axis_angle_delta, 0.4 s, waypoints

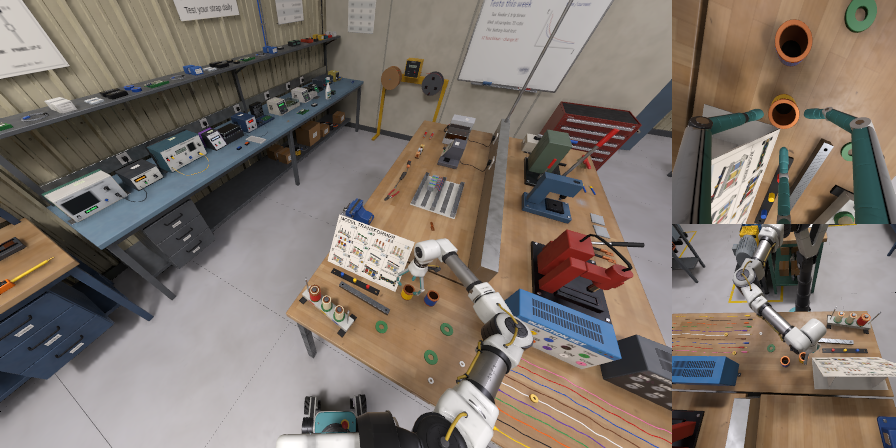R 592 -383 109, 0 1 -100, -76 64 0, 71, tips 0 -42 199, 36 21 200, -37 21 199. Base. Camera 57 -13 1137, 68 -1 -73, -2 -100 -1

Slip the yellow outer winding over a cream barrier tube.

position: 0.1 -1.3 -5.6; rotation: -0.86 -0.50 -0.12 0.3; gripper: 7.2; thumb: 0.0 0.0 0.0; index: 0.0 0.0 0.0; middle: 0.0 0.0 0.0
base: 0.0 0.0 0.0
